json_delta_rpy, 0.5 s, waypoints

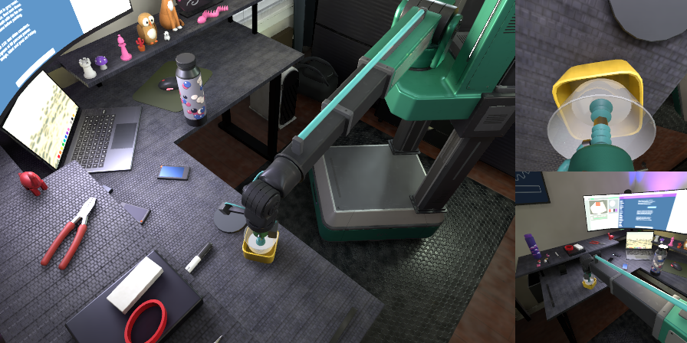R 593 595 34, 0 0 -100, -19 -98 0, 0. Camera 620 1021 838, -3 -63 -77, -100 4 0

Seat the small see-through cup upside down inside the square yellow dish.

{"arm": {"position": {"x": 0.6, "y": 0.0, "z": -16.8}}}
